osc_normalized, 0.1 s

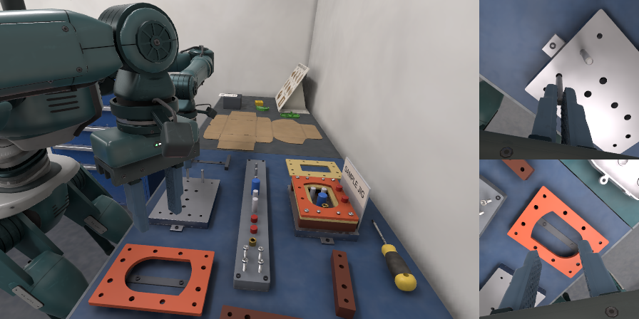R 403 -285 988, 0 0 -100, -61 -80 0, 40. L 341 73 881, 1 1 -100, 50 -87 0, 7. Base. Camera 522 -551 1202, -5 90 -43, 100 7 4

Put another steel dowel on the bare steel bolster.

[0.000, 0.000, 0.000, 0.000, 0.000, 0.000, 0.27, 0.001, 0.000, -0.019, -0.010, 0.011, 0.001, 1.00, 0.000, 0.000, 0.000]
